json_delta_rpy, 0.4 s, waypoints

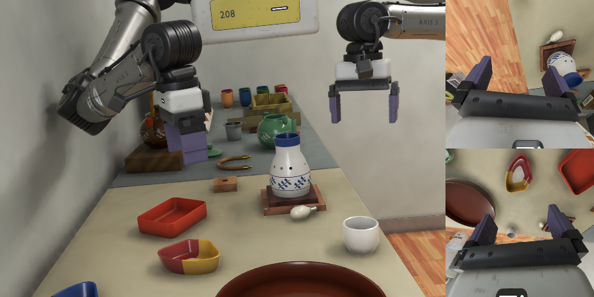R 515 -154 210, 1 2 -100, -94 -35 -1, 94. L 384 174 208, 6 -2 -100, -39 -92 0, 94. Base. Camera 1337 -61 424, -97 -4 -26, -1 99 -10

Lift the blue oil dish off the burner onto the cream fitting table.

{"right": {"position": {"x": -0.3, "y": -0.4, "z": 0.0}}, "left": {"position": {"x": -104.0, "y": -130.1, "z": 11.4}, "rotation": {"roll": -5.5, "pitch": -14.0, "yaw": 21.2}}, "base": {"forward": 0.1, "left": 0.0, "turn_left": 0.0}}
